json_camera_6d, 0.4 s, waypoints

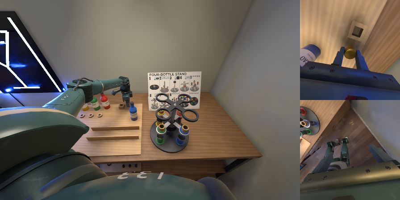R 381 93 103, 0 76 64, 87 32 -38, 110. L -177 32 811, 1 76 65, -13 -65 75, 32. Base. Head 30 40. Camera 597, 0 -76 -64
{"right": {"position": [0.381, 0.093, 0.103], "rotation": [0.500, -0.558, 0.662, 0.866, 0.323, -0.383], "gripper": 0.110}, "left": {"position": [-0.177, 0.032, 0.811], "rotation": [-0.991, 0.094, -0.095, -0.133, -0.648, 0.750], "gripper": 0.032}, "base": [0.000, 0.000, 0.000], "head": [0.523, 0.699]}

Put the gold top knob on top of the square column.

{"right": {"position": [0.381, 0.093, 0.103], "rotation": [0.500, -0.558, 0.662, 0.866, 0.323, -0.382], "gripper": 0.110}, "left": {"position": [-0.128, -0.054, 0.689], "rotation": [-0.849, 0.345, -0.399, -0.528, -0.545, 0.652], "gripper": 0.026}, "base": [0.000, 0.000, 0.000], "head": [0.522, 0.699]}
